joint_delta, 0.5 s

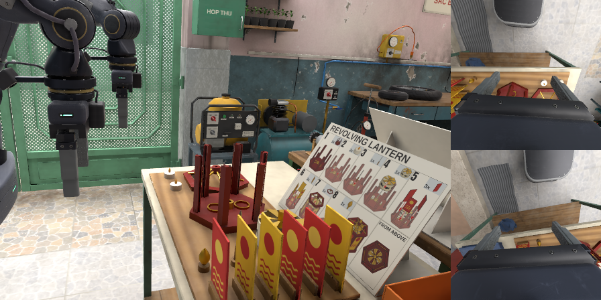R joints 2 6 5 113 -23 64 14, 369 -250 1029, 0 0 -100, 0 100 0, 110. L joints -21 25 2 98 -21 68 33, 434 102 1037, 0 0 -100, 0 100 0, 110. Torso joints 522. Base. Camera 454 -805 1251, 26 91 -31, 97 -25 7

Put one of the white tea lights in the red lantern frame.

R500497500502500500500500 L499498500503500499501500 B630544534
